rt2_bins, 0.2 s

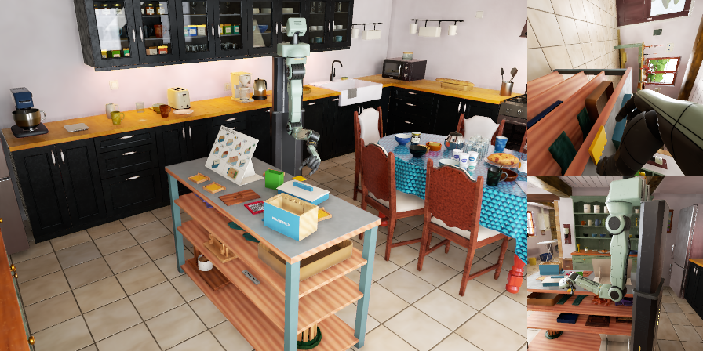R 590 -79 49, 29 -71 -65, 92 38 -1, 54, tips 20 6 149, 19 106 150, 8 52 89, -13 48 80. Base. Camera 2842 -872 1007, -90 21 -39, 23 97 -1

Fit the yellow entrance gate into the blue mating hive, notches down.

0 128 127 126 128 128 128 135 128 128 128 128 128 128 128 128 128 128 128 128 128 128 128
